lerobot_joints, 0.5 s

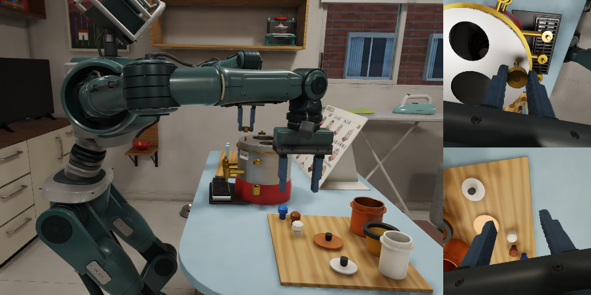R joints 107 63 -105 86 -83 91 -66, 489 -404 190, 0 -1 -100, -100 4 0, 57. L joints 100 14 -85 89 100 -97 155, 440 -2 240, -1 0 -100, -98 20 0, 25. Torso joints 336. Base. Camera 266 -1037 428, 9 97 -24, 100 -9 2
{"right_j1.pos": 107.1, "right_j2.pos": 62.7, "right_j3.pos": -105.4, "right_j4.pos": 85.7, "right_j5.pos": -82.7, "right_j6.pos": 90.9, "right_j7.pos": -65.7, "right_grip.pos": 52, "left_j1.pos": 99.9, "left_j2.pos": 13.6, "left_j3.pos": -85.0, "left_j4.pos": 88.7, "left_j5.pos": 99.9, "left_j6.pos": -97.3, "left_j7.pos": 154.9, "left_grip.pos": 22, "t1.pos": 336.0, "forward.pos": 0.0, "left.pos": 0.0, "turn_left.pos": 0.0}

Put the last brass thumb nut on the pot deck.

{"right_j1.pos": 107.1, "right_j2.pos": 62.7, "right_j3.pos": -105.4, "right_j4.pos": 85.7, "right_j5.pos": -82.7, "right_j6.pos": 90.9, "right_j7.pos": -65.7, "right_grip.pos": 52, "left_j1.pos": 97.6, "left_j2.pos": 14.0, "left_j3.pos": -86.3, "left_j4.pos": 89.9, "left_j5.pos": 97.7, "left_j6.pos": -95.4, "left_j7.pos": 154.9, "left_grip.pos": 17, "t1.pos": 336.0, "forward.pos": -0.1, "left.pos": 0.0, "turn_left.pos": 0.0}
